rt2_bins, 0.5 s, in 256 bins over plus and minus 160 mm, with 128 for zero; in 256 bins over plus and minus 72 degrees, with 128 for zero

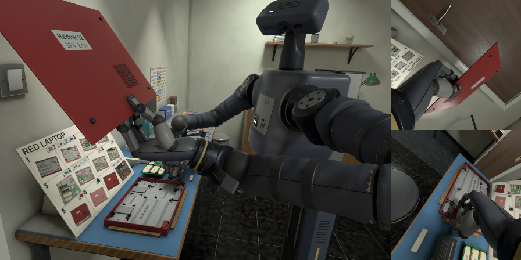R 382 -164 47, -4 -12 -99, 30 95 -13, 18, tips 17 24 107, 17 68 108, 6 45 63, -10 43 56, -22 42 51. L 482 321 443, 49 -14 86, -86 3 50, 0, tips 15 -41 124, 20 -53 124, 4 -51 125, -12 -49 118, -28 -53 108. Base. Camera 416 723 522, -11 -95 -29, -99 10 4

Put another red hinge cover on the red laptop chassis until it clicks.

0 118 144 116 127 128 132 249 128 128 128 128 128 128 128 128 128 128 128 128 128 128 128 128 128 128 128 128 128 255 128 128 128 128 128 128 128 128 128 128 128 128 128 128 128 128 128 128
